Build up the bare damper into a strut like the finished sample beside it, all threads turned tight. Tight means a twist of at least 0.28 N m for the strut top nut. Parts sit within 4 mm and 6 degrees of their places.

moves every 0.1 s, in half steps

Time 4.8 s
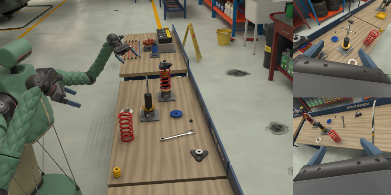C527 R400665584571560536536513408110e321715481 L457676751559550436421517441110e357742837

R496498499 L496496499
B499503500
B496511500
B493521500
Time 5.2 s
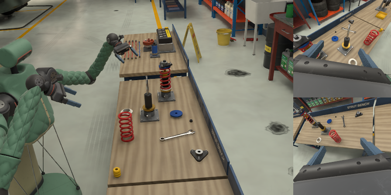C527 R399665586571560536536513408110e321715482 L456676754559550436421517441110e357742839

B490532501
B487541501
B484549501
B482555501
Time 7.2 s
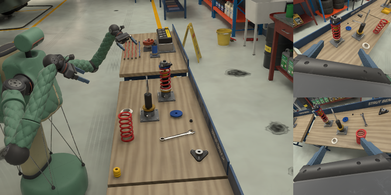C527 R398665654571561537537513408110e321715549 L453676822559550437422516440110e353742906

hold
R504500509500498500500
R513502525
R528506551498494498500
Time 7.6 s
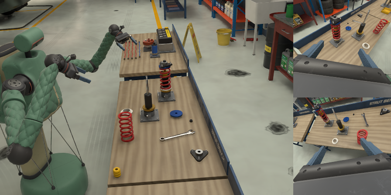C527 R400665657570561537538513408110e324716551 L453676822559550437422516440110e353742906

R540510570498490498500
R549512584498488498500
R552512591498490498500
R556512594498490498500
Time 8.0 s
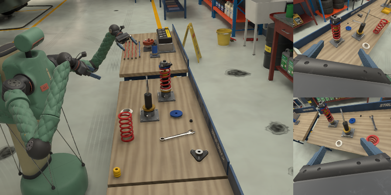C527 R411668675568560542545511411110e344717561 L453676822559550437422516440110e353742906

R554512593498488498500
R554512593499488496500
R552514591499488496500 L496496499
R553524589498488498500
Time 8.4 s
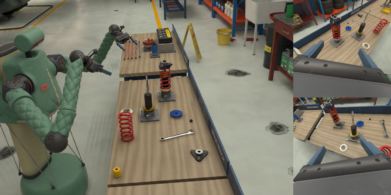C527 R424672695565560547553509416110e362719575 L453676822559550437422516440110e353742906

R551536587498486498500
R545554577499486496500
R537570567499486496500
R528584549499486496500
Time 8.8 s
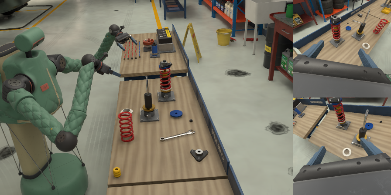C527 R433685712561559552562506421110e371726586 L453676822559550437422516440110e353742906

R519594537499486496497
R513604523501488496500
R507604516500488498496
R504610511498488498500
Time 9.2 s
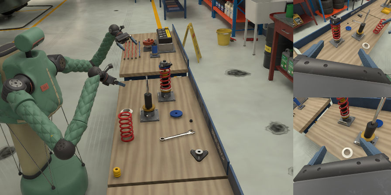C527 R436707717557559558569504427106e365741588 L453676822559550437422516440110e353742907

R504608511499488496500
R504608511498488498500
R504604511498488498500
R504608511500488498497
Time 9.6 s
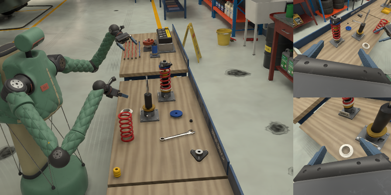C527 R438731719553558562575502434103e356754588 L453676822559550437422516440110e353742907

R504606509501490496500
R504600509498490498500
R504586511498490498500
R503566507500492498500e481522502
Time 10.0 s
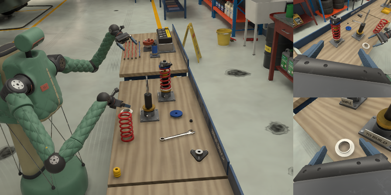C527 R439751722549558565580500440103e347764588 L453676822559550437422516440110e353742907

R499542504e487512501
R500516500500498500500e498504502
hold
hold
hold
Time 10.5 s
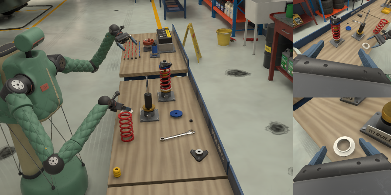C527 R439755722548557566581500441103e345766588 L453676822559550437422516440110e353742906

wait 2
R496496499
R496494499
R496494499
hold
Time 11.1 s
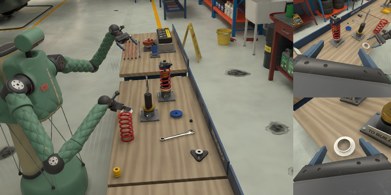C527 R439755722548557566581501441103e346765588 L453676822559550437422516440110e353742906

hold
R502504502
R507512508500500498500
R511522515
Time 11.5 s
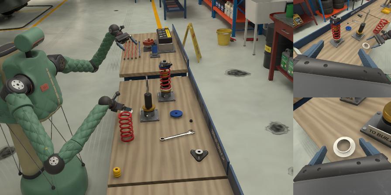C527 R440757723549557566581500441103e346766589 L453676822559550437422516440110e353742907

R514530519
R515532517
R510528512
R505520505
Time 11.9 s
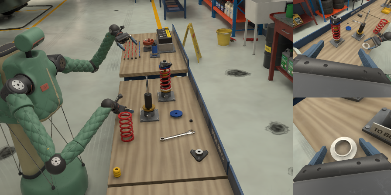C527 R443764727549557566581500441103e346770593 L453676822559550437422516440110e353742907

R500514502
R498508500
hold
hold
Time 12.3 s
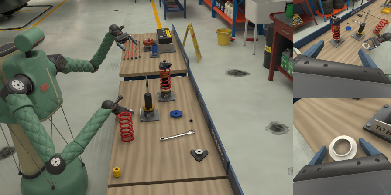C527 R443766727549557566581500441103e346771593 L453676822559550437422516440110e353742907

R498496500500500500476
hold
hold
hold
R498494500
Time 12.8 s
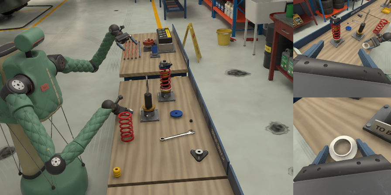C527 R443765727549557566581500441087e346771593 L453676822559550437422516440110e353742907

R498482500500502498500
R498466498500504498500
R498438498500506500500
R500414498500510500500
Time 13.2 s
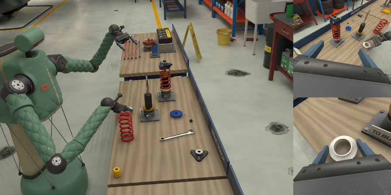C527 R443759727551557565579500439087e348769594 L453676822559550437422516440110e353742907

R500394498500512500500e549462508
R499388496500512500500
R499382496500512500500
R500384498500512500500
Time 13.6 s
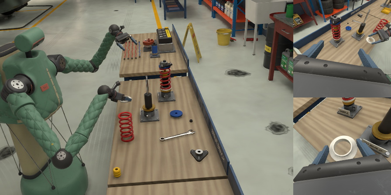C527 R444736726556557560573500432087e358761595 L453676822559550437422516440110e353742907

R500386498500512500500
R498384498500512500500
R498384498500514500500
R501384496500514498500
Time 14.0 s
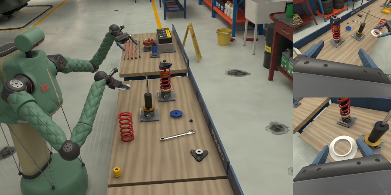C527 R444713726561557555567500425087e370749599 L453676822559550437422516440110e353742907

R503384497500512498500
R508388493498514500500
R523390487500516500500
R544404477500518500500
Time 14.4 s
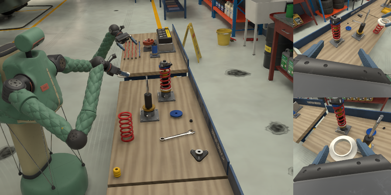C527 R447689725567557548559500419087e381734603 L453676822559550437422516440110e353742907

R569436466500518498500
R589466458500518498500
R600496454500516498500
R600512454500514500500
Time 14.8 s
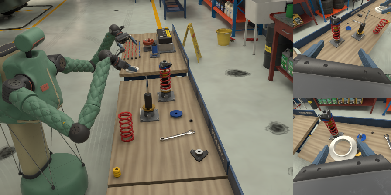C527 R465681717572557539548500412087e385726604 L453676822559550437422516440110e353742907

R593520457500512500500
R584520461500510498500
R562516470500508498500
R537510479500506498500
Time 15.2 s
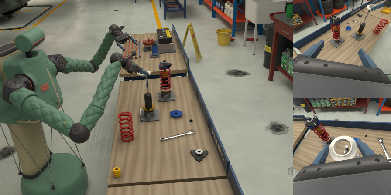C527 R483686709575557534542500409087e385726605 L453676822559550437422516440110e353742907

R515502489
hold
hold
R498498500
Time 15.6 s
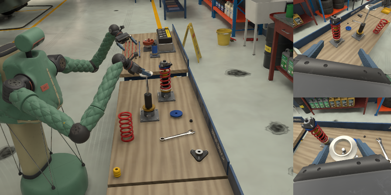C527 R485686708575557533540500409087e385727605 L453676822559550437422516440110e353742907

hold
hold
R496510499
R496528499
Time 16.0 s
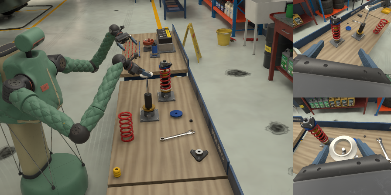C527 R485688708575557533540500409087e385727605 L453676822559550437422516440110e353742907

R498556500
R498578500
R498594500
R497596497
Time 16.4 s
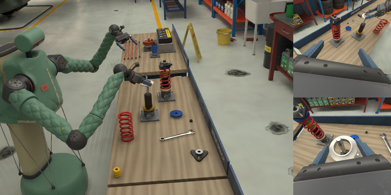C527 R485706708575557533540500409087e380737603 L453676822559550437422516440110e353742907

R496588499
R496576499
R498556500
R498540498
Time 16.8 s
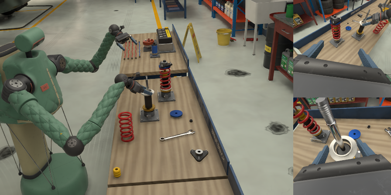C527 R485721708575557533540500409087e374747602 L453676822559550437422516440110e353742907

R496538499
R496548499
R498568500
R498578498
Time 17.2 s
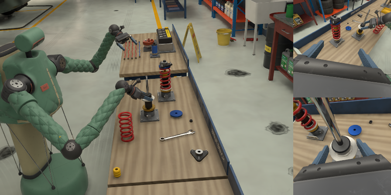C527 R485733708575557533540500409087e370753602 L453676822559550437422516440110e353742907

R498576500
R498560498
R498538500
R498522500
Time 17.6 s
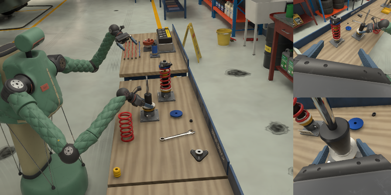C527 R485745708575557533540500409087e365760603 L453676822559550437422516440110e353742907

R496508499
hold
R498498498
hold
R498498498500500500516
hold
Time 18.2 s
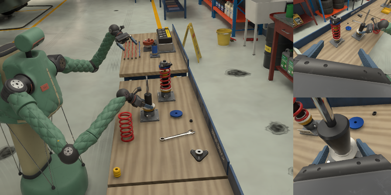C527 R485746708575557533541500409087e365760603 L453676822559550437422516440110e353742907

hold
hold
R496496499
R487488495
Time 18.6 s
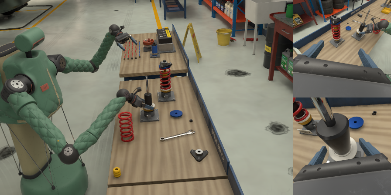C527 R485746708575557533541500409103e365760603 L453676822559550437422516440110e353742907

R474478488
R454460476e490482471
R438440466500502500500
R440422456500504500500
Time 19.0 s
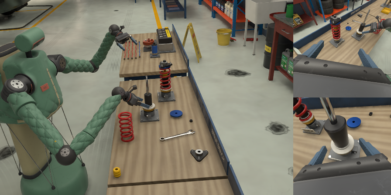C527 R476739703576557533540500408103e362757596 L453676822559550437422516440110e353742907

R449412450500506500500
R465404443500510502500
R478398440500512502500
R484398441500514500500
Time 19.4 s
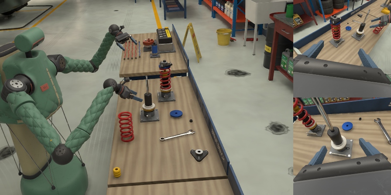C527 R469720692577557528534500406103e361749589 L453676822559550437422516440110e353742907

R486396440500514500500
R484400441500514500500
R485396437500514500500
R483400435500514500500
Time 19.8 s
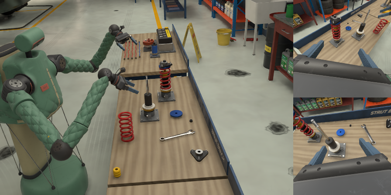C527 R466699680580557520524500403103e363737583 L453676822559550437422516440110e353742907

R482406431500514500500
R478416422500514500500
R474428413500514500493
R468440401500514500500
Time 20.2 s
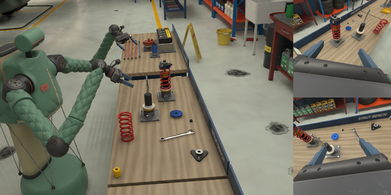C527 R462681664581557512514500401103e360727576 L453676822559550437422516440110e353742906

R465454394500516500487
R462472390500516500500
R462484390498514500495
R461492387500514500500
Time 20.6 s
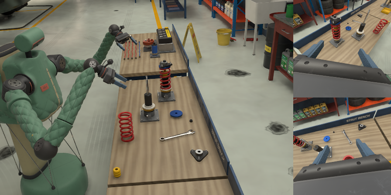C527 R454675641582557503503500400085e348723565 L453676822559550437422516440110e353742906

R459496387500514500494
R461498387500512500500
R461498385500512500495
R459500385500514502500
